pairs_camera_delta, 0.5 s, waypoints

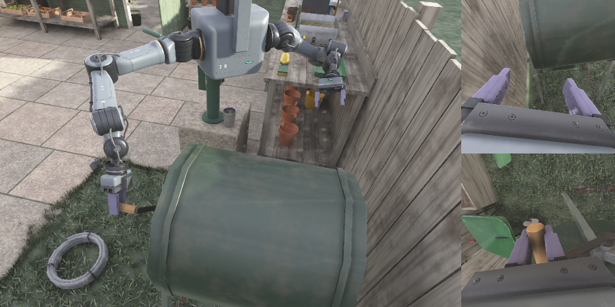R -369 179 872, -7 97 24, 17 -22 96, 26. L 429 -211 1160, -15 95 -27, -90 -2 44, 94. Base. Camera 1641, 4 -73 -68

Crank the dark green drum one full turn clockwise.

R: position x=-17 y=+110 z=+28 rotation rx=+1.1 ry=+0.2 rz=+0.3 grip=-9 | L: position x=+0 y=+0 z=+0 | base forward=+0 left=+0 turn_left=+0.0
